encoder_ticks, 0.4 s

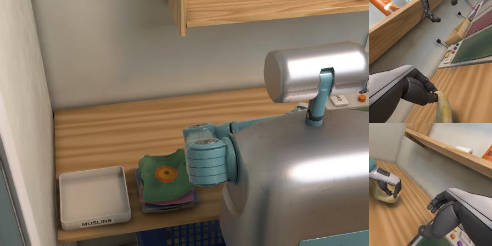R joints 44 111 -44 124 129 -33 -17, 387 -357 242, 6 30 -95, 91 37 17, 45, tips 15 17 124, 21 77 125, 4 77 125. L joints 63 -3 -84 107 4 -90 65, 417 -151 128, 35 -8 -93, -82 46 -34, 0, tips 15 -37 126, 22 -51 126, 3 -50 127. Torso joints 329. Base. Camera -797 480 1234, 75 -16 -64, -20 -98 1
2547,3316,1546,3459,3521,1675,1853,45,15,17,124,21,77,125,4,77,125,2769,2014,1087,3262,2089,1025,2791,0,15,-37,126,22,-51,126,3,-50,127,329,0,0,2048

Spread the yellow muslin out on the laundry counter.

2546,3315,1546,3459,3520,1675,1853,44,15,17,124,21,76,125,4,77,125,2741,1941,1042,3135,2080,1120,2841,1,19,-76,106,18,-28,114,5,-35,118,329,0,0,2048
